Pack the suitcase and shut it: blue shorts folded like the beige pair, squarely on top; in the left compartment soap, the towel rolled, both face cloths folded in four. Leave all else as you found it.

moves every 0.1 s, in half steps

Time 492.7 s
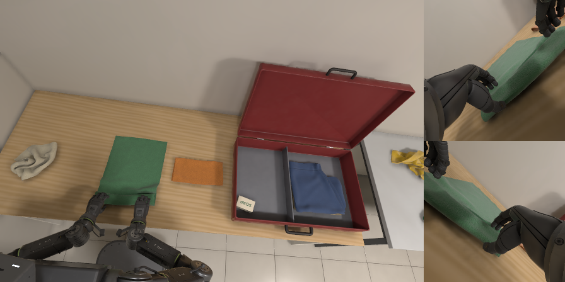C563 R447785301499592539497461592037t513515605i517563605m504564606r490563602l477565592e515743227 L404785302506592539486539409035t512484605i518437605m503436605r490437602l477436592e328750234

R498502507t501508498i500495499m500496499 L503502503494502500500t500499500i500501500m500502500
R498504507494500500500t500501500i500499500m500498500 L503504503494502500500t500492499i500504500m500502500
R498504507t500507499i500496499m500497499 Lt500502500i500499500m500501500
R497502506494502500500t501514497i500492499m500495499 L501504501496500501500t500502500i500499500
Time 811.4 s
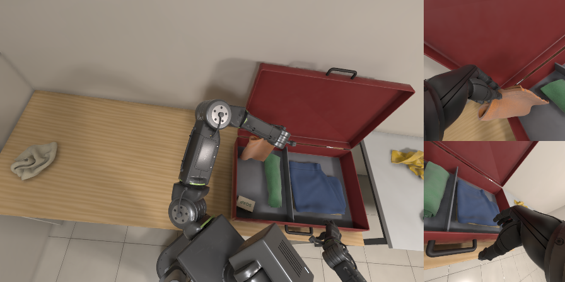C563 R648745270507599508562490578071t513498605i518581605m503581605r489581602l477582589e646673180 L588721371500600500494500400000t513466606i518454607m501457606r489462602l477460592e516645345

L500500541e498524513
L500500538e495530515
L498500540e495530515
L497502541
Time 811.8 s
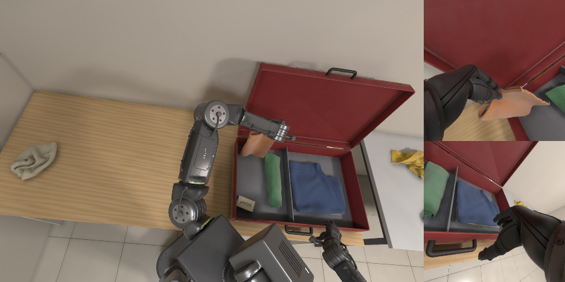C563 R648745270507599508562490578071t513498605i518581605m503581605r489581602l477582589e646673180 L589721377500600500494500400000t513466606i518454607m501457606r489462602l477460592e515649347

L498502542
L498502540
L500500527
hold
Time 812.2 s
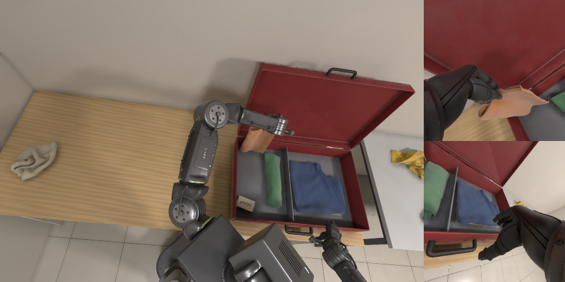C563 R648745270507599508562490578071t513498605i518581605m503581605r489581602l477582589e646673180 L589722383500600500494500400000t513466606i518454607m501457606r489462602l477460592e515652348

hold
hold
hold
hold
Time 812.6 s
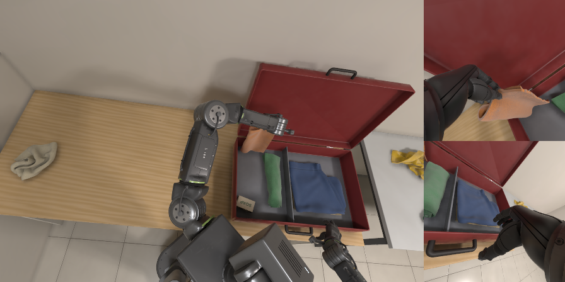C563 R648745270507599508562490578071t513498605i518581605m503581605r489581602l477582589e646673180 L589722384500600500494500400000t513466606i518454607m501457606r489462602l477460592e515652349

hold
hold
L496498498
hold
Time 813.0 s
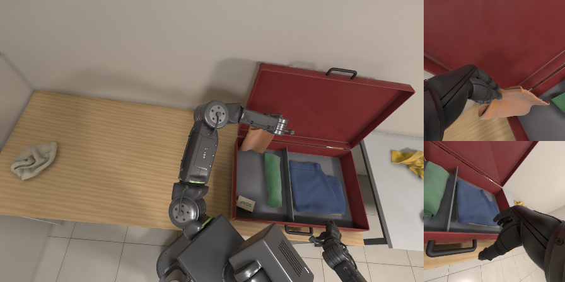C563 R648745270507599508562490578071t513498605i518581605m503581605r489581602l477582589e646673180 L589722384500600500494500400000t513466606i518454607m501457606r489462602l477460592e515652348

hold
hold
L499498499
hold
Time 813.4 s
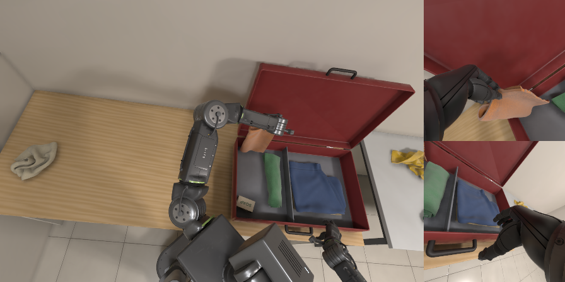C563 R648745270507599508562490578071t513498605i518581605m503581605r489581602l477582589e646673180 L589721384500600500494500400000t513466606i518454607m501457606r489462602l477460592e515652349

hold
hold
hold
hold
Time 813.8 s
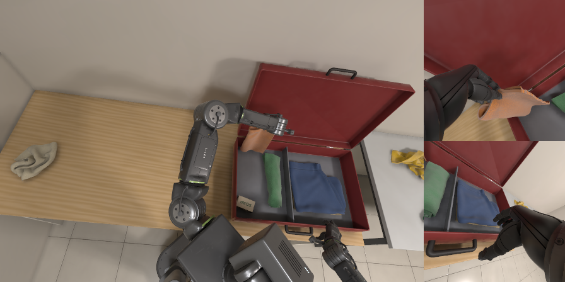C563 R648745270507599508562490578071t513498605i518581605m503581605r489581602l477582589e646673180 L589721384500600500494500400000t513466606i518454607m501457606r489462602l477460592e515652348

hold
hold
hold
hold
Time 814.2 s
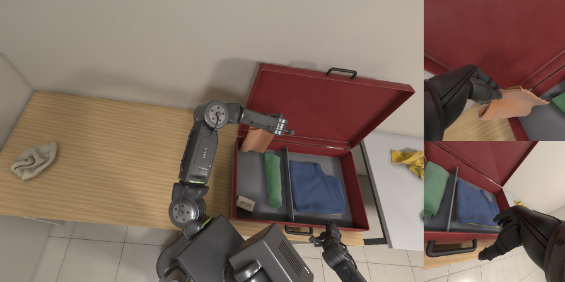C563 R648745270507599508562490578071t513498605i518581605m503581605r489581602l477582589e646673180 L589721384500600500494500400000t513466606i518454607m501457606r489462602l477460592e515652348

hold
hold
L496504490
L497508481
L495512474
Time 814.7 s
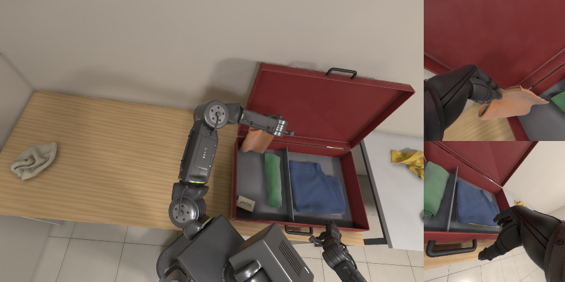C563 R648745270507599508562490578071t513498605i518581605m503581605r489581602l477582589e646673180 L589722382500600500494500400000t513466606i518454607m501457606r489462602l477460592e515652349

L497512470
L497514470
L497514470
L497514470
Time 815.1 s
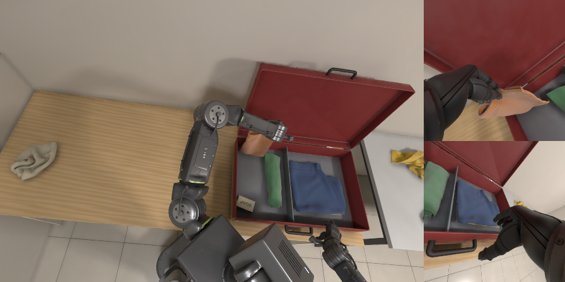C563 R648745270507599508562490578071t513498605i518581605m503581605r489581602l477582589e646673180 L588725378500600500494501400000t513466606i518454607m501457606r489462602l477460592e515652349

L497512467
L496512466
L497512465e510496496
L497514465
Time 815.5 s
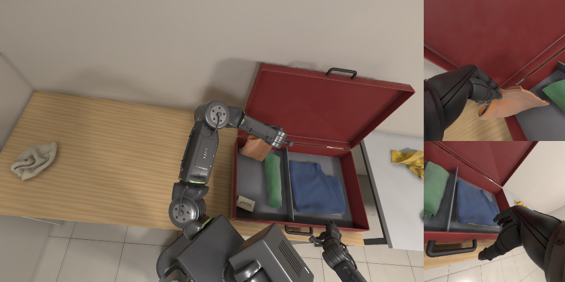C563 R648745270507599508562490578071t513498605i518581605m503581605r489581602l477582589e646673180 L588727372500600500494500400000t513466606i518454607m501457606r489462602l477460592e516652348

L497514465499500501500
L497518465
L497522465
L497526465
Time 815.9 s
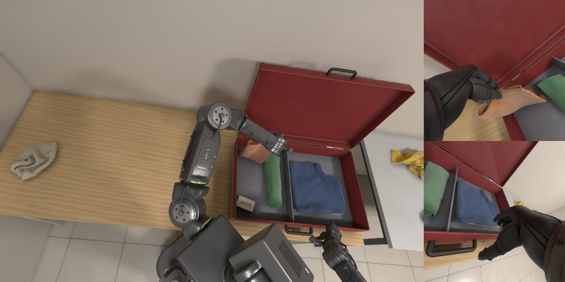C563 R648745270507599508562490578071t513498605i518581605m503581605r489581602l477582589e646673180 L588730367500600500494500400000t513466606i518454607m501457606r489462602l477460592e518652348

L496528463
L496528463
L496530463
L497528465
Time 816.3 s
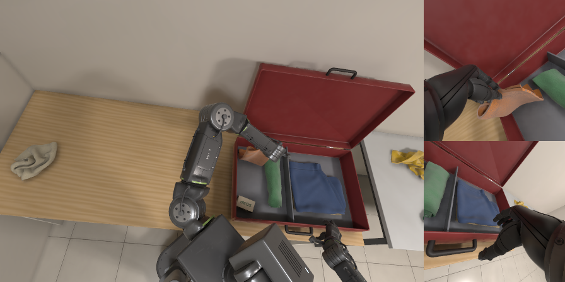C563 R648745270507599508562490578071t513498605i518581605m503581605r489581602l477582589e646673180 L588735361500600500494500400000t513466606i518454607m501457606r489462602l477460592e520653348

L497530465
L497530465e526508495
L496530463
L496532463
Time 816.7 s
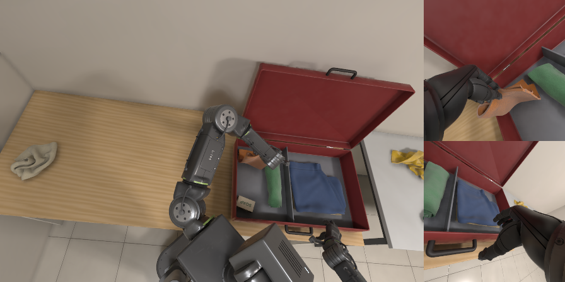C563 R648745270507599508562490578071t513498605i518581605m503581605r489581602l477582589e646673180 L587740355500600500494500400000t513466606i518454607m501457606r489462602l477460592e523655348

L496532463
L496534463
L497534462
L497536462
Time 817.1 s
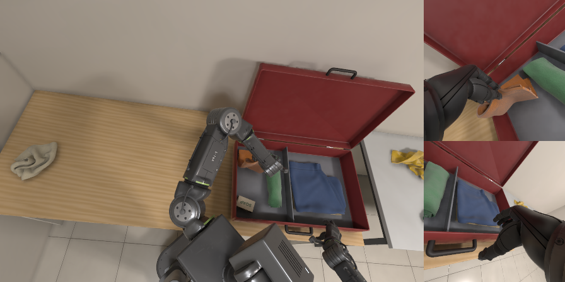C563 R648745270507599508562490578071t513498605i518581605m503581605r489581602l477582589e646673180 L587746349500600500494500400000t513466606i518454607m501457606r489462602l477460592e527657347

L496536463
L496534463
L496534463
L496534463
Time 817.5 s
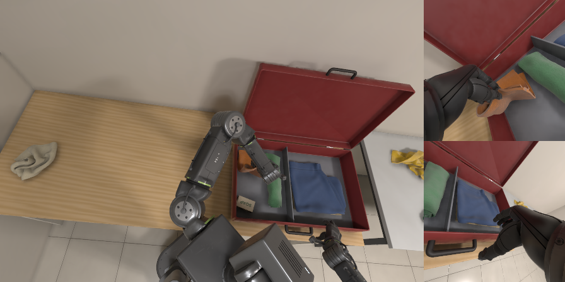C563 R648745270507599508562490578071t513498605i518581605m503581605r489581602l477582589e646673180 L587752344500600500494500400000t513466606i518454607m501457606r489462602l477460592e531661347

L497536462e534522490
L497536462
L497536462
L496534463
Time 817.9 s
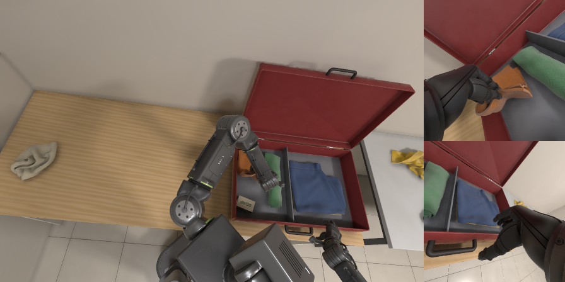C563 R648745270507599508562490578071t513498605i518581605m503581605r489581602l477582589e646673180 L587758337500600500494500400000t513466606i518454607m501457606r489462602l477460592e536665345

L496534463
L496532463
L496532463501500499500
L496530463e535524482
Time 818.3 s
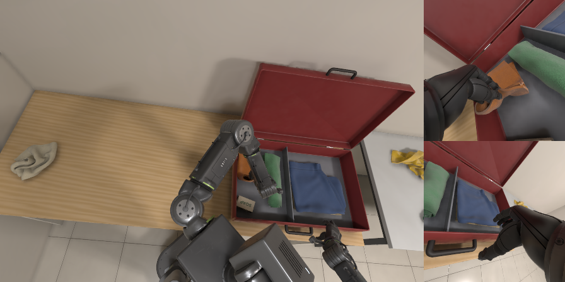C563 R648745270507599508562490578071t513498605i518581605m503581605r489581602l477582589e646673180 L587763332500600500494500400000t513466606i518454607m501457606r489462602l477460592e540669344

L496528463504500499500e541514476
L494528462e547506468
L496528460e544508471
L494528462503500500500
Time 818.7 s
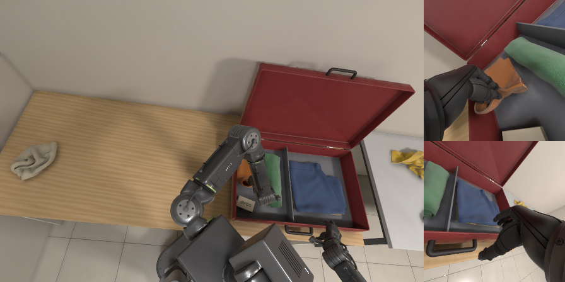C563 R648745270507599508562490578071t513498605i518581605m503581605r489581602l477582589e646673180 L586768325500600502494502400000t513466606i518454607m501457606r489462602l477460592e547671339

L496528463
L496528463503500500500
L496528463503500500500
L496526463504500499500e531526474
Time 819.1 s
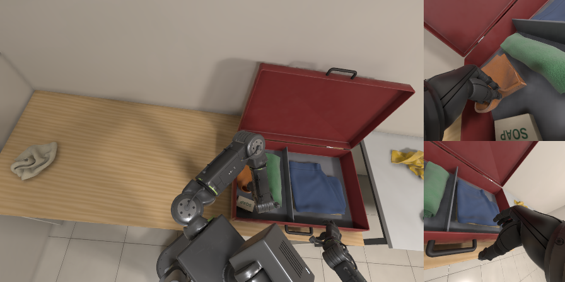C563 R648745270507599508562490578071t513498605i518581605m503581605r489581602l477582589e646673180 L586773320500600504494504400000t513466606i518454607m501457606r489462602l477460592e552675336

L496524463e534522469
L496522466e535514465
L496518466503500500500e532512467
L494514467503500500500e533506465
